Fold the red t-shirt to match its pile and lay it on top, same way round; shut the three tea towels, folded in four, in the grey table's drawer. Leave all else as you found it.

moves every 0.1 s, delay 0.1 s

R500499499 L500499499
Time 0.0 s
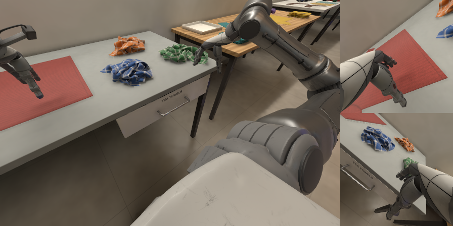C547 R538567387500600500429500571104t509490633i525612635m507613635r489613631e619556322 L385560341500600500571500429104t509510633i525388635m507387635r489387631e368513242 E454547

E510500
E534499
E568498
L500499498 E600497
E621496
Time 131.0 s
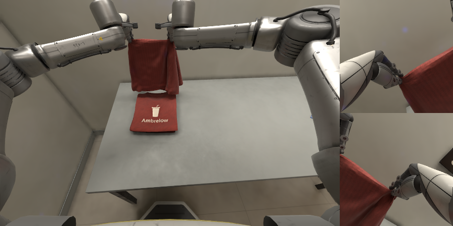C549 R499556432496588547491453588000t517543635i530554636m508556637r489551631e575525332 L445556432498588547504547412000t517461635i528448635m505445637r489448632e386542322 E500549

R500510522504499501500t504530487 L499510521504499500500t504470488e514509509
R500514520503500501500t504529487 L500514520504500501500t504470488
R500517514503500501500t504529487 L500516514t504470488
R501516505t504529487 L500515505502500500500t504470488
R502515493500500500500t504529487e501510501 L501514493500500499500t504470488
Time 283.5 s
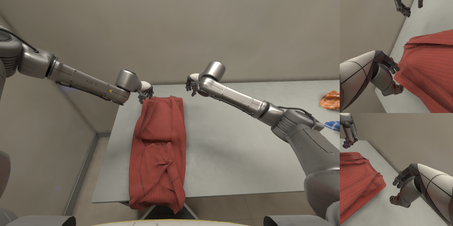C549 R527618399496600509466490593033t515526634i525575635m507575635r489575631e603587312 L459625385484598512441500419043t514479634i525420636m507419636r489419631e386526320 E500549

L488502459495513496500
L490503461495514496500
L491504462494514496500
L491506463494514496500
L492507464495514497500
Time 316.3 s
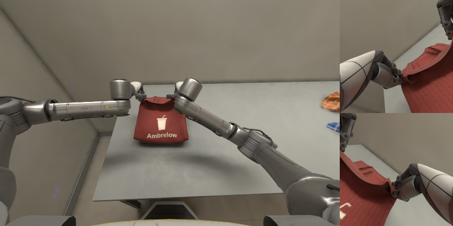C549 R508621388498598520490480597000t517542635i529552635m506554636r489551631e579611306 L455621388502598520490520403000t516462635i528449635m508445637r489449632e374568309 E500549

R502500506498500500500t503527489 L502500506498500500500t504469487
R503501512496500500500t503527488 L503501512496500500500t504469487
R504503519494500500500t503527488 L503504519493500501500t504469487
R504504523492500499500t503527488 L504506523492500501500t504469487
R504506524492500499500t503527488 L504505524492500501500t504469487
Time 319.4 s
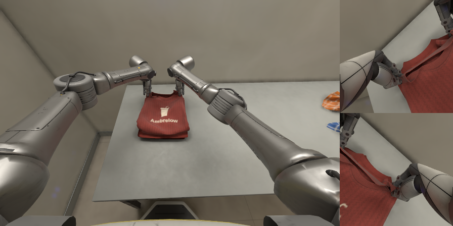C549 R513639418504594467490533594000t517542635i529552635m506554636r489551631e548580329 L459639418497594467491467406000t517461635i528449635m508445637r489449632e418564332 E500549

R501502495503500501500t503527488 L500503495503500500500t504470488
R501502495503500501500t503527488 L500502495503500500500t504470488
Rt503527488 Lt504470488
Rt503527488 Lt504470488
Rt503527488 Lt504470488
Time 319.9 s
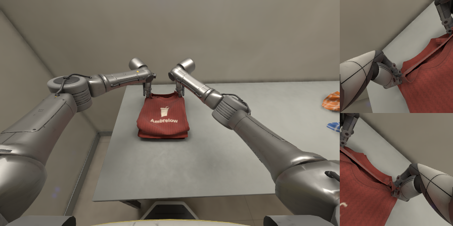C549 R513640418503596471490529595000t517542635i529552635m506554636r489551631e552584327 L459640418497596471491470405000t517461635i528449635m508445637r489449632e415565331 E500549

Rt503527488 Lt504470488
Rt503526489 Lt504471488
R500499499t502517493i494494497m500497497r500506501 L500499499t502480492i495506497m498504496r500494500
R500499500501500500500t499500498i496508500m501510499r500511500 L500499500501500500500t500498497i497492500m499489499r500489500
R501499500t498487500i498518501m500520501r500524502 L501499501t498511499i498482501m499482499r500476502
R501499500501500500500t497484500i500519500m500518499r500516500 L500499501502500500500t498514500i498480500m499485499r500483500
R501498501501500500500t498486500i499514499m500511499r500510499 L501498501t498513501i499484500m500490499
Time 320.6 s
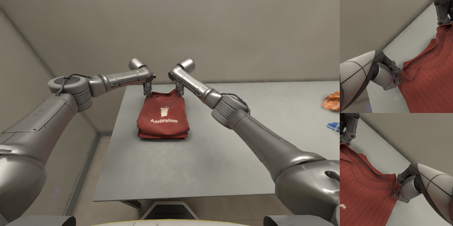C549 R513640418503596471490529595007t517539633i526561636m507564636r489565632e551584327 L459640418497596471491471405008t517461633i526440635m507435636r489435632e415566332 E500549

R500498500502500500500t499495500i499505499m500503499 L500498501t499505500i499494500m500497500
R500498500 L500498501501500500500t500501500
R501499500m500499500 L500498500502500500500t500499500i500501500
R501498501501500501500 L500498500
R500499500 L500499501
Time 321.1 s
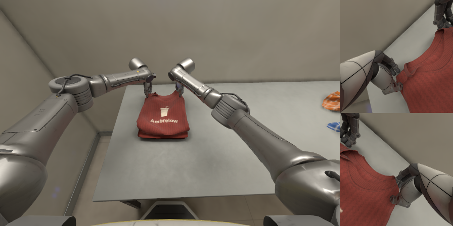C549 R513640420503596473490527596031t515527634i525574635m507574635r489574631e551584327 L459640420497596474491474404031t515473634i525426636m507426636r489426632e415566331 E500549

R500499500502500500500t500501500i500501500r500499500 L501499501501500499500
R500499500t500506499i500498500m500499500r500496500 L501498501
Rt501511498i499496500m500498500 L500498499501500500500
Rt501512497i499494499m500497499r500497500
R501498498t500506498r500497500
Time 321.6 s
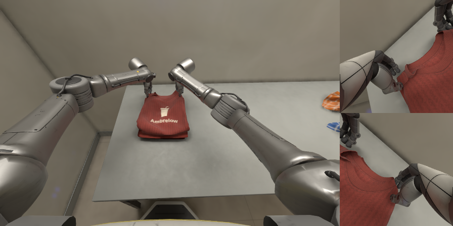C549 R512640421503597475490525596024t516533633i525572635m507573635r489571631e550584327 L459640421498597475490475404030t515472634i525426635m506426636r489426632e416566331 E500549

Rt499500500i500499500m500498500r500497500 L500499498
Rt499496502i500502501m500500501
Rt499496502
Rr500499500
R500499499501500500500i501500500m500499500r500498500 L500499500501500500500
R500499503504500501500t500499500 L500499504504500500500
R501498507508500501500 L500498508508500500500
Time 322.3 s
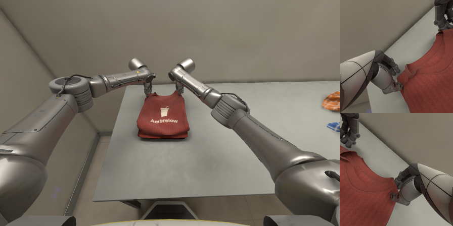C549 R512640422502597476490524597020t516534634i525571635m507571635r489566631e551584327 L459640422498597476490476403030t515472634i525426635m506426636r489426632e416566331 E500549

R502498511511500501500 L500498512512500499500e499504499
R501499513513500501500t500499500 L501499512514500498500
R501499511515500502500t499495500i500503500m500503500r500508500 L500499510515500498500
R501498507515500502500t499494500m500504500r500509500 L499498508514500499500
R501495504512500502500 L500495505512500499500
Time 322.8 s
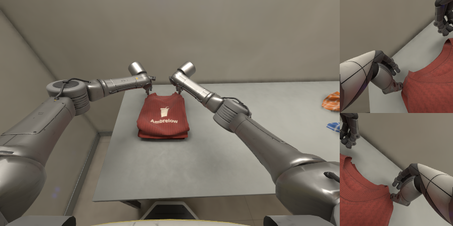C549 R513640429500600498490502599025t515531634i525572635m507572635r489570631e556591324 L459640429500600498490498400030t515472634i525426635m506426636r489426632e410570329 E500549

R500490503510500501500r500502500 L502490503510500499500
R500483501509500501500e510502499 L500483501509500499500
R500479500507500501500 L500479500507500499500
R501479498505500501500 L500479498505500499500
R500481496 L500481496503500499500
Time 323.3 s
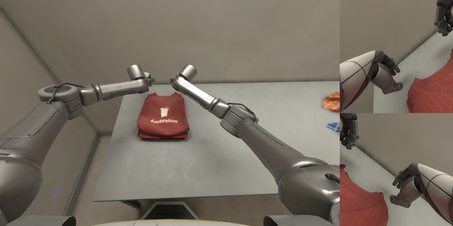C549 R513633432499599514490486598030t515528634i525573635m507574635r489574631e562593323 L459633432501599514490514401030t515472634i525426635m506426636r489426632e404570327 E500549

R501482494502500500500 L500482494
R501482492 L500482492501500500500e493491499
R501483489501500501500 L501483489502500500500e492490500
R500483487501500501500 L501483487e490492497
R500484485502500500500 L500483485501500500500
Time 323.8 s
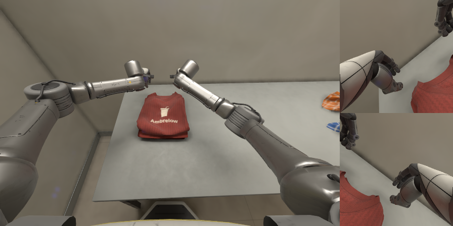C549 R513624428498598518490482598030t515528634i525573635m507574635r489574631e567594322 L459624428502598518491518402030t515472634i525426635m506426636r489426632e398566325 E500549

R500486485 L500485485501500500500
R500489486 L501489486
R501492490500500500500 L500493490
R501496495 L501496494
L500498498500500500500
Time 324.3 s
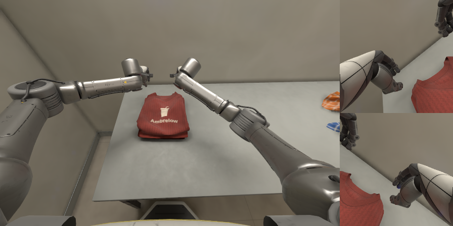C549 R513618422498598520490480598030t515528634i525573635m507574635r489574631e571595320 L459618422502598519491520402030t515472634i525426635m506426636r489426632e393564324 E500549

hold
hold
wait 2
R500498500
L501499499
hold
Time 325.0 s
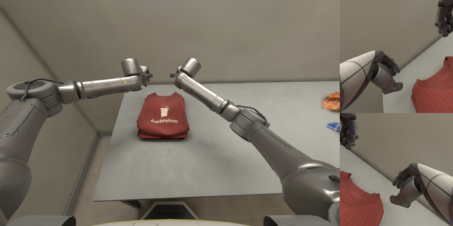C549 R512618422498598519490480598030t515528634i525573635m507574635r489574631e570595320 L459618422502598519491520402030t515472634i525426635m506426636r489426632e393564324 E500549

hold
hold
Re491506498
Re480515494
Re471519491
Re468518491
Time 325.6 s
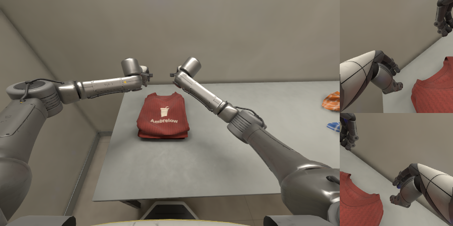C549 R512617422498598519490481598030t515528634i525573635m507574635r489574631e564600318 L459618422502598519491519402030t515472634i525426635m506426636r489426632e393564324 E500549

Rt500499500i500502500m500501500r500501500e467516491
R503499493501500500500t499495500i500505500m500505500r500505500 L499499492501501500500t499504500i500497500m500496500r500496500
R507499483t499494500i500506500m500506500r500506500e506511491 L496498484t499506500i500494500m500493500r500493500
R511497471502499500500e521514486 L493498472502501500500
R514497460502498500500r500502500e524521479 L491496461502501500500
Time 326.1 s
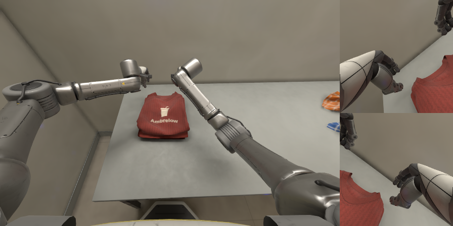C549 R514617418497598520490479597040t514523634i525579635m507579635r489580631e561609311 L458618418502598521490521403039t514477634i525422635m507421636r489421632e387565320 E500549

R517497454502498500500e518527473 L489497454502502499500
R517497453502499500500e514528470 L488498452502502499500t500501500
R517498454502499500500 L487499453502502500500
R517498454502498500500 L487498454501502500500e472497475
R518498453501498500500 L488498454501502500500e474496475
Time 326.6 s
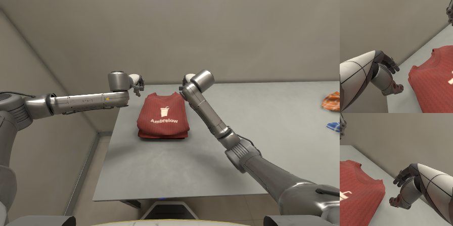C549 R523616395496597526487474596042t514522634i525580635m507580635r489581632e571623296 L451616395503597526487526404043t514479634i525420635m507419636r489419632e370566307 E500549

R518498453501498500500 L489498453502502500500e475498473
R518498453501498501500 L488498453502502500500
R517498453501499501500 L487498453501502499500
R517497453502499500500 L488498454501502499500
R517498453502498500500 L488498454502502500500
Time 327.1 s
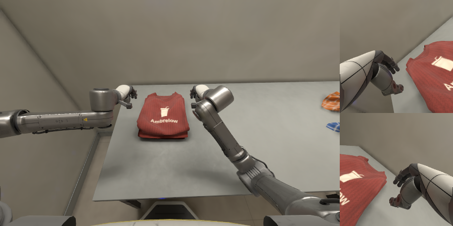C549 R531615371495595530485470594042t514522634i525580635m507580635r489581632e580632277 L444615371506595530484530406043t514479634i525420635m507419636r489419632e357565291 E500549

R518498453501498500500 L488498454502502500500e481493469
R518498453501498500500 L488499453501502500500e481489468
R515498461501499500500 L490499461501502500500
R509498474501499500500e502506478 L494499474
R505498484501499500500e452519479 L496500483500501500500
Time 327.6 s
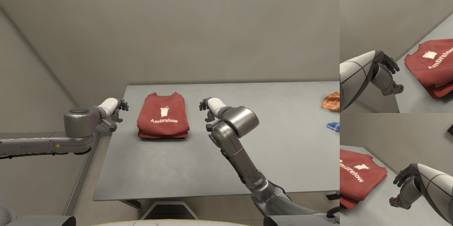C549 R539614349494594534482466592042t514522634i525580635m507580635r489581632e587636260 L438614350507594534481534408043t514479634i525420635m507419636r489419632e348562276 E500549

R505500489e422523479 L497500489
R503501493499500500500e446513488
L500499497500500500500
R502500499
hold
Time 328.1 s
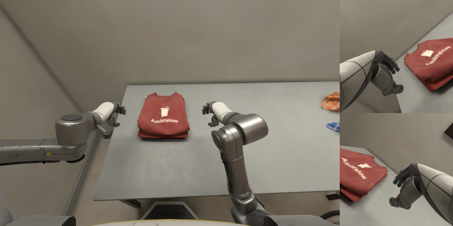C549 R541614346493594534482466592042t514522634i525580635m507580635r489581632e567642254 L437614346507594533481534408043t514479634i525420635m507419636r489419632e348561274 E500549

hold
L500499499i500499500
Lt501492500i501489500m500496501
Lt505471498i502466496m500476503r499488501
Lt510446488i503442482m499451498r497462498
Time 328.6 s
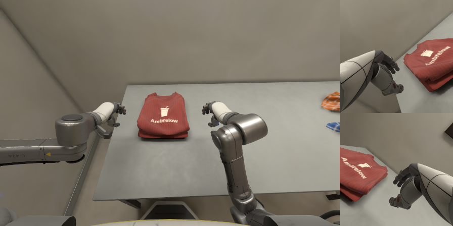C549 R541614345493594534482466592042t514522634i525580635m507580635r489581632e566642254 L437614346507594533481534408043t514477634i525417636m507418636r489419632e347561274 E500549

Lt514431470i502447476m499434483r495444487
Lt512447469i501465476m498449478r494445475
Lt506473480r496467479
Lt502494495i501492492m499490491r498488491
Lt501496496m500492492r499494494
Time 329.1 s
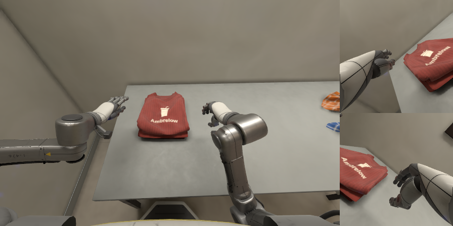C549 R541614345493594534482466592042t514522634i525580635m507580635r489581632e566642254 L437614346507594533481534408038t530399604i528348607m505341617r482348610e347561274 E500549

hold
L506503501500501500500t501497497
L511508504500503500500m500499499
L516515506500505500500m500499499
L520520508500506500500m500501500e510517516
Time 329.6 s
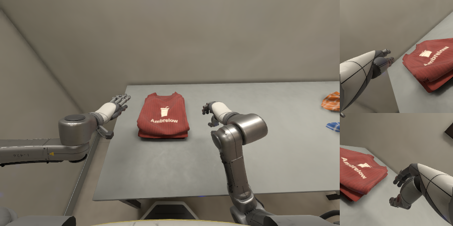C549 R541614346493594534482466592042t514522634i525580635m507580635r489581632e566642254 L440617347508594533478534409040t530395601i529345604m505334610r481344605e349565277 E500549

L520524508499507501500m500501500e511518516
L519524507499507501500e511519513
L516525505500507500500e509520507
L513526504500507499500e509518505
L511528503500505499500
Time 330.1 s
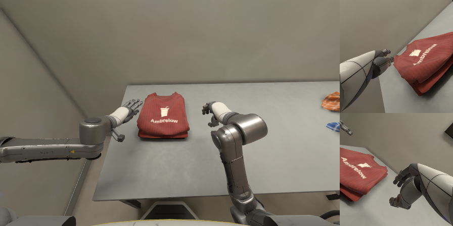C549 R541614345493594534482466592042t514522634i525580635m507580635r489581632e566642254 L449629351511594531467533411039t530395601i529345604m505335610r481344605e354573282 E500549

L509527503500503500500
L506523501
L504518500
L502510500
hold
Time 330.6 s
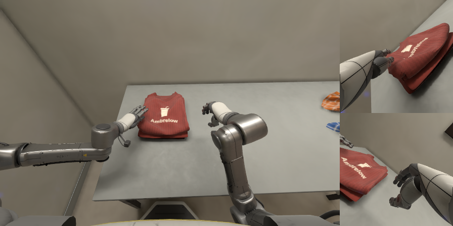C549 R541614345493594534482466592042t514522634i525580635m507580635r489581632e566642254 L453643352513595530463532413039t530395601i529345604m505335610r481344605e358583282 E500549

L501499499
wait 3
L501500499
L502503500
L503506500
L503507500
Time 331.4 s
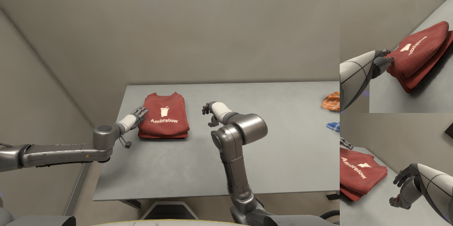C549 R541614345493594534482466592042t514522634i525580635m507580635r489581632e566642254 L453644353513595530463532413039t530395601i529345604m505335610r481344605e358584282 E500549

L504508499
L504509499e504505503
L503509500
L503508500
L503506500
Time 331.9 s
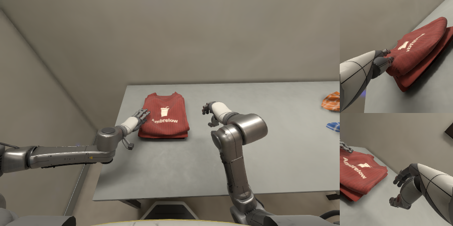C549 R541614345493594534482466592042t514522634i525580635m507580635r489581632e566642254 L455649353513595530463532413039t530395601i529345604m505335610r481344605e360588283 E500549

L502504500
L502502499
hold
hold
hold
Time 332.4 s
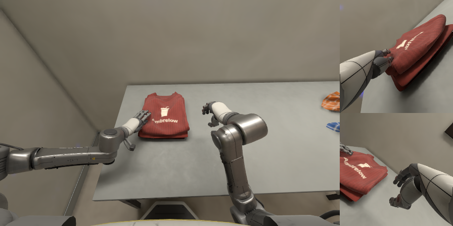C549 R541614345493594534482466592042t514522634i525580635m507580635r489581632e566642254 L455651353513595530463533413039t531395601i529345604m505335610r481344605e361589283 E500549

hold
L500491499
L500483499
L500474499
L500468499
L499466499500499500500e494477508
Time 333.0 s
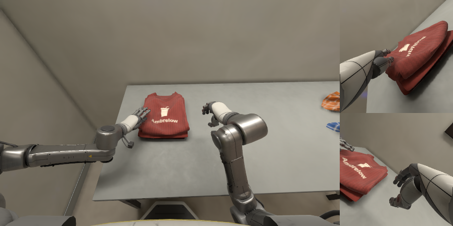C549 R541614345493594534482466592042t514522634i525580635m507580635r489581632e566642254 L455641353513595530463533413039t530395601i529345604m505335610r481344605e359584284 E500549

L497468498500497500500e494477507
L493470497500495500500
L489471494501494500500
L484472492501494500500
L480472490501494500500
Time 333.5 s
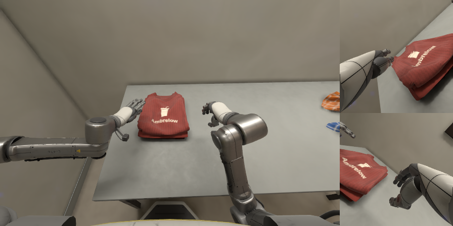C549 R541614345493594534482466592042t514522634i525580635m507580635r489581632e566642254 L450626351511594532471534410039t530395601i529345604m505335610r481344605e354573283 E500549

L477474488500493500500
L475477487500493500500
L478481489501495501500e488476484
L483486492501497501500
L491493496500498500500
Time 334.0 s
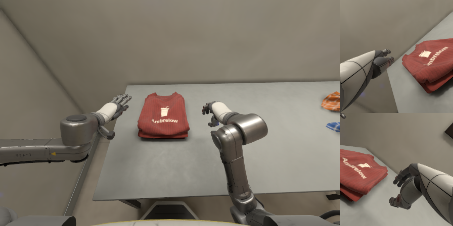C549 R541614345493594534482466592042t514522634i525580635m507580635r489581632e566642254 L438614346508594534480535408039t530395601i529345604m505335610r481344605e347561274 E500549

hold
L501499499
hold
Li500501500
Lt497510510i499506506m500502503
Lt491540529i498518517m501514513r501506507
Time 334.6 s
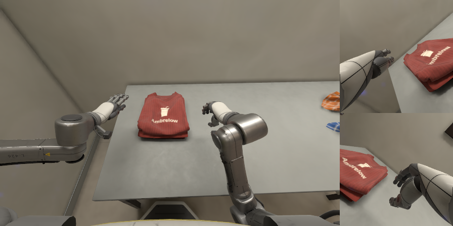C549 R541614345493594534482466592042t514522634i525580635m507580635r489581632e566642254 L437614346507594533481534408039t530395601i529345605m505335610r481344605e347560273 E500549

Lt484576535i497526523m501532521r504519516
Lt482596521i497533522m502538519r506530520
Lm501534511r506531516
Lt494542495i499514506m501521504
Lm500510501r501512504
